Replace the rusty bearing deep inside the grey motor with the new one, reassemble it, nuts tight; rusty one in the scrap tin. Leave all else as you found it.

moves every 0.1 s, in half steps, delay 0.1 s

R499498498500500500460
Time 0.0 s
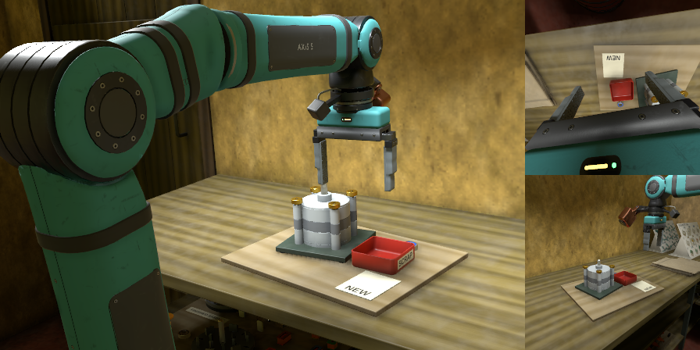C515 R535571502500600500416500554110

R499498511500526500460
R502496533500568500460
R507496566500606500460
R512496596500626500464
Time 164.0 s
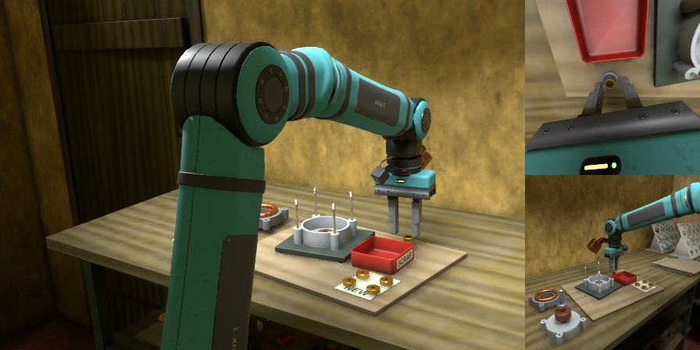C515 R563609548500600500415500553033

R384446535500500500510
R370464539
R364478542
R370492539
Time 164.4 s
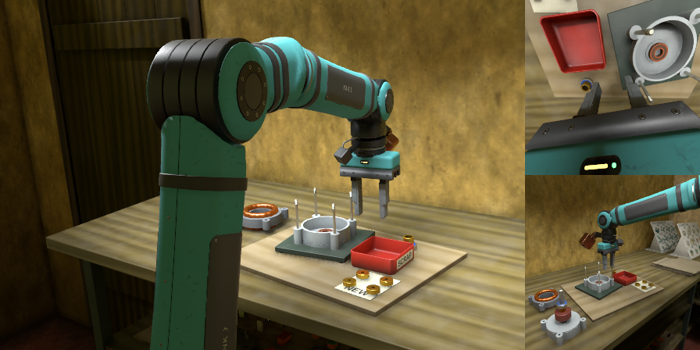C515 R544602554500600500415500553043

R383500533
R410510525
R438518517
R465518509
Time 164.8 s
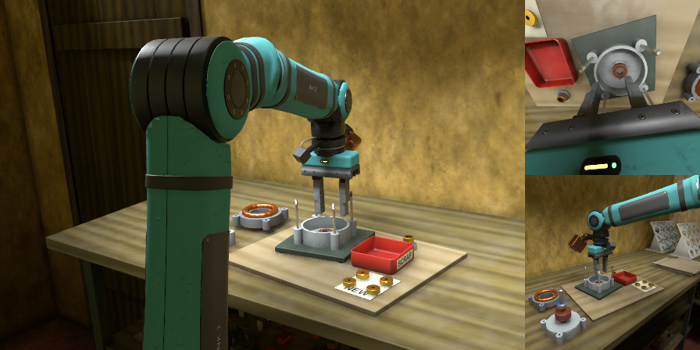C515 R528603559500600500415500553043

R484514503
hold
R499502498
hold
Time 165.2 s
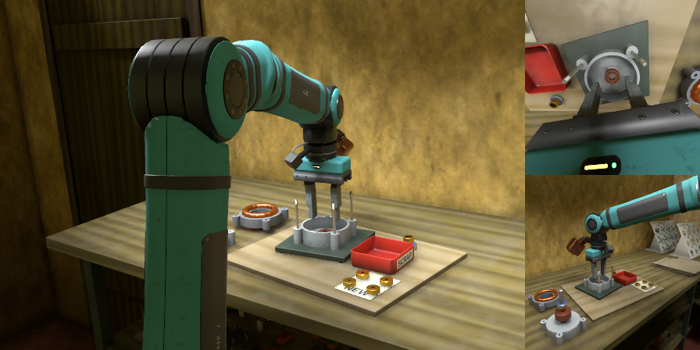C515 R526605560500600500415500553043

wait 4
R502498496
hold
hold
hold
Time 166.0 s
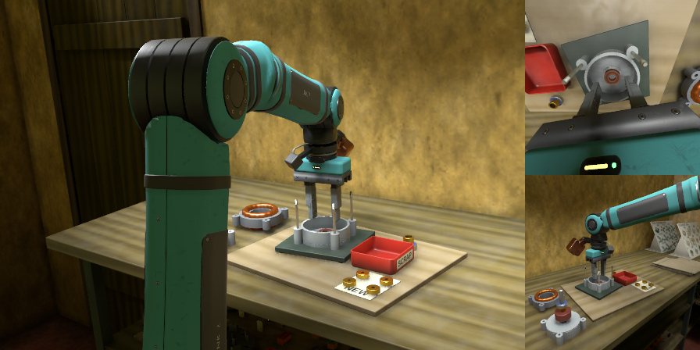C515 R527605560500600500415500553043

hold
R502504499
R502514499
R502530499
R500542497
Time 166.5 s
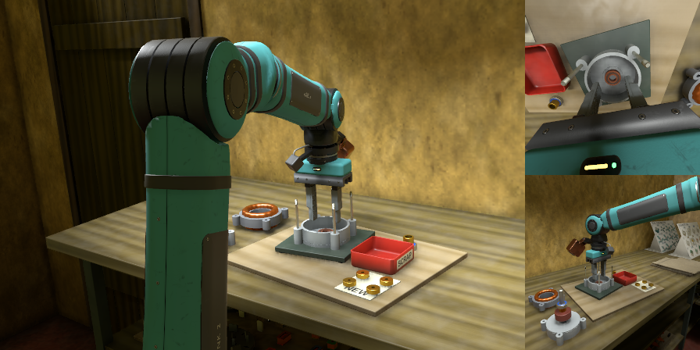C515 R527607560500600500415500553043

R500542497
R500532497
hold
hold
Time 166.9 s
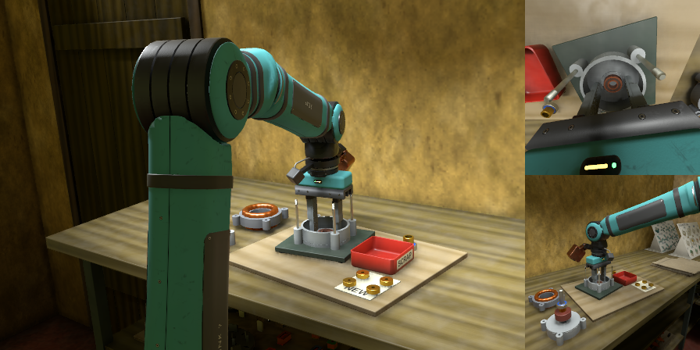C515 R527613560500600500415500553043

hold
hold
R500498497500500500460
R500498497500500500460
R499498498500500500466
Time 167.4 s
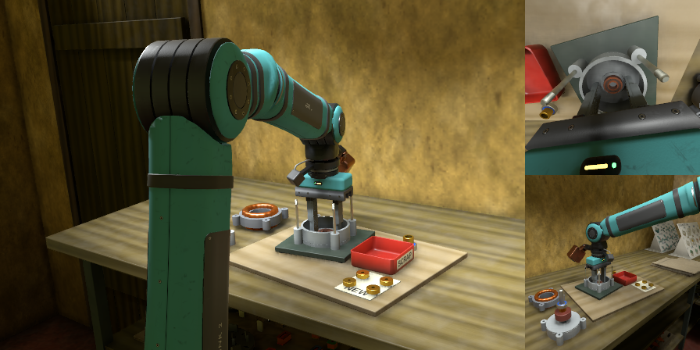C515 R527614560500600500415500553031

hold
R500498497500502500500
R500496497500516500500
R500492497500522500500
R500490497500492500500
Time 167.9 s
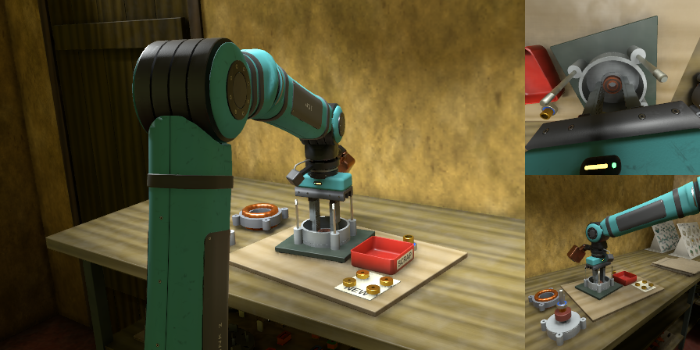C515 R527614560500600500418500557031

R500488497500460500500
R500486497502482499500
R500484497502526499500
R500484497502544499500
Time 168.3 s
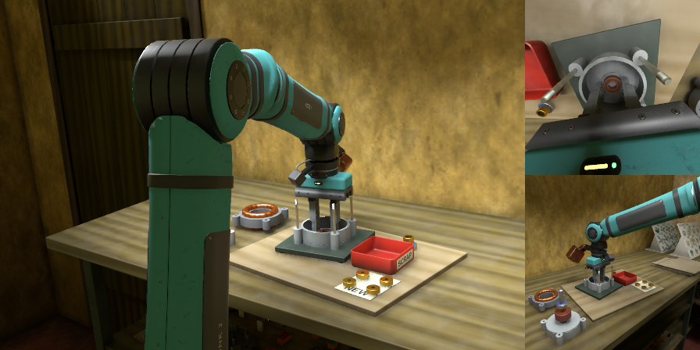C515 R527614560500600500412500548031

R500484497500534500500
hold
hold
hold
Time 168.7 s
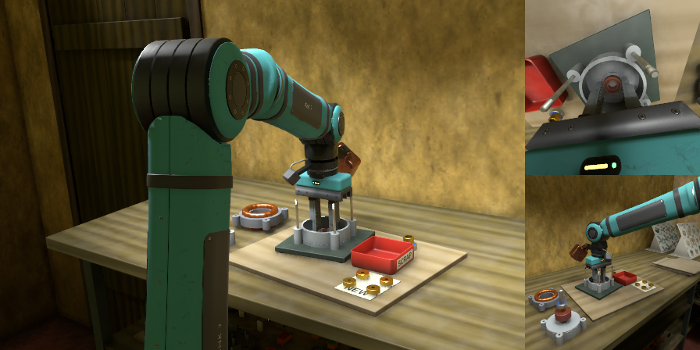C515 R527613560500600500423500564031

hold
R500486497500464500500
R500484497500440500500
R500484497500476500500
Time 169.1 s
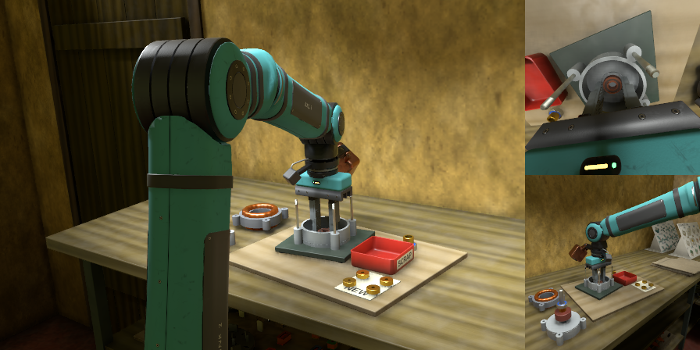C515 R527613560500600500419500558031

R500484497501528502500
R500490497500514500500
R502496499500468500500
R500494500500466500500
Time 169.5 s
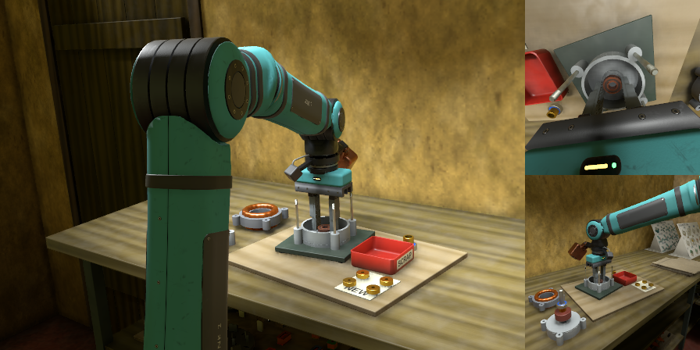C515 R527611559500600500415500553031

R500492500500496500500
R500494497500518500500
R500496497500518500500
hold
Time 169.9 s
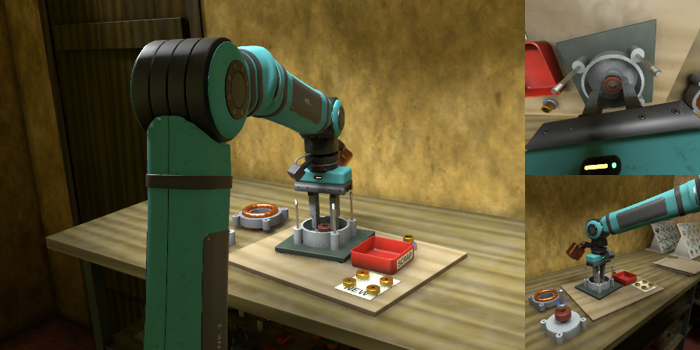C515 R527611560500600500415500552031

hold
hold
hold
R505478493500502500500
R512458484500506500500
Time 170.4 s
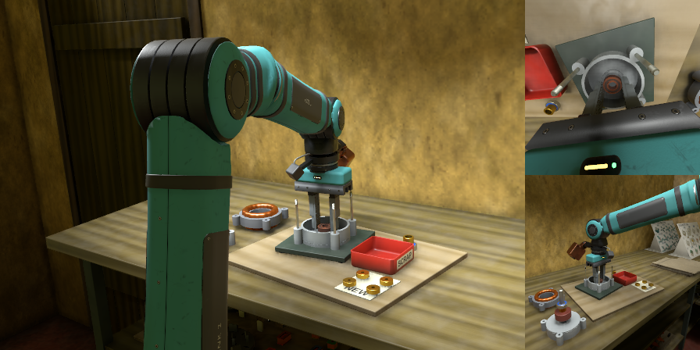C515 R527610559500600500416500554031

R536446456500508500500
R560450426500508500500
R583464404500508500500
R592476393500508500500
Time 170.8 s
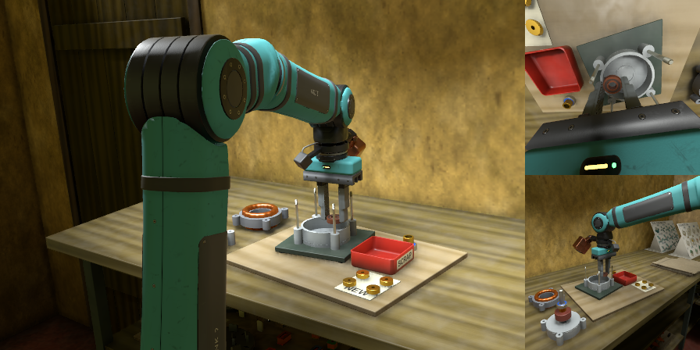C515 R533603553500600500418500557031

R592488393500510500500
R585498400500508500500
R566512421499508498500
R545520445499508498500
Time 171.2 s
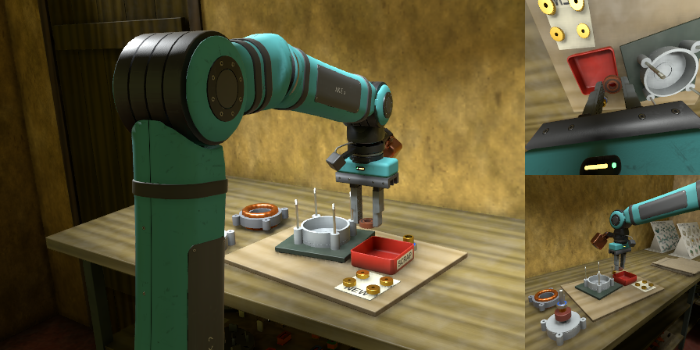C515 R548602535499600501421499561031

R523520469
R511514485
hold
R500502497
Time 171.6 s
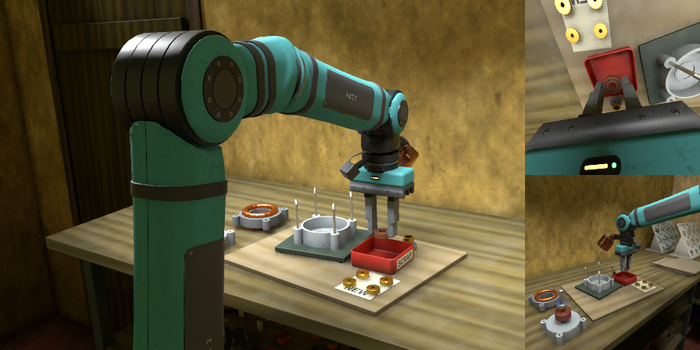C515 R552605531500600500422500563031

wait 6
R497498500
hold
hold
hold
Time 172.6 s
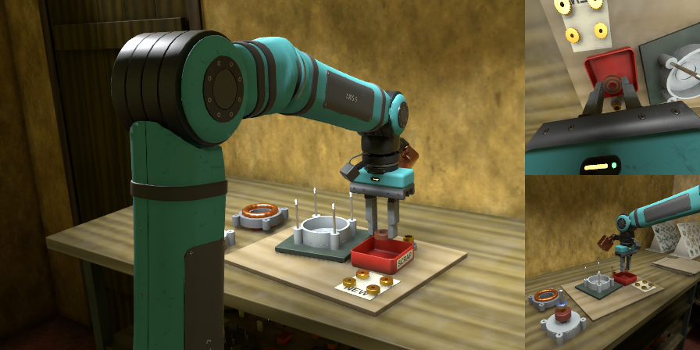C515 R552605531500600500422500563031

R499508498
R497524497
R497552497
R499572498
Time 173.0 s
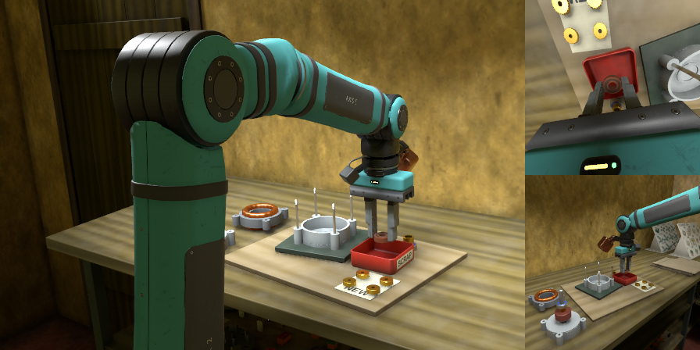C515 R551609531500600500422500563031

R500566500
R499546498
hold
hold
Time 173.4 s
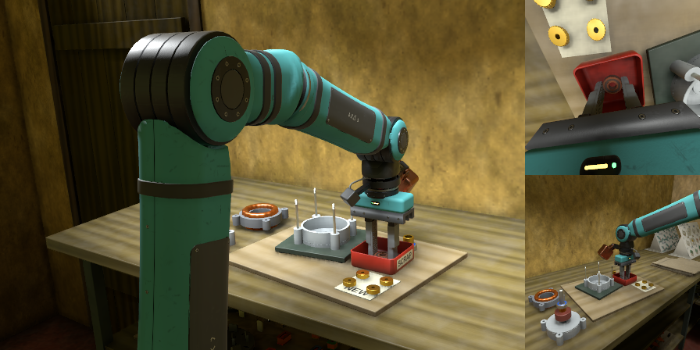C515 R551618531500600500422500563031

hold
hold
R500500500500500500511
hold
hold
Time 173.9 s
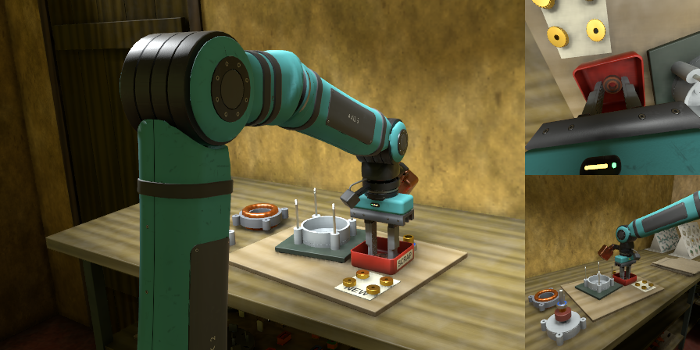C515 R551618531500600500422500563042

R499498498
R499486498
R501464502
R516444515500498500500
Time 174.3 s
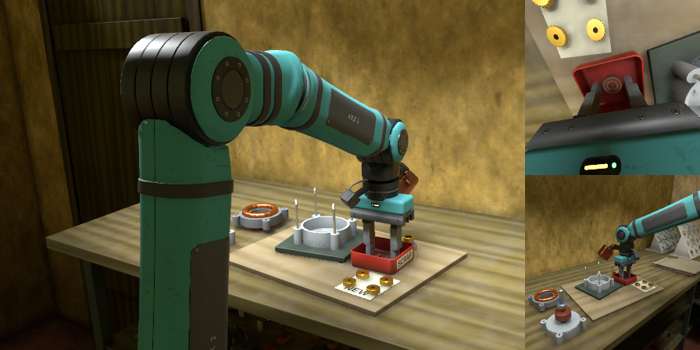C515 R551617531500600500422500563042

R541432541500494500500
R565440563500490500500
R581460578500488500500
R576484572500486500500
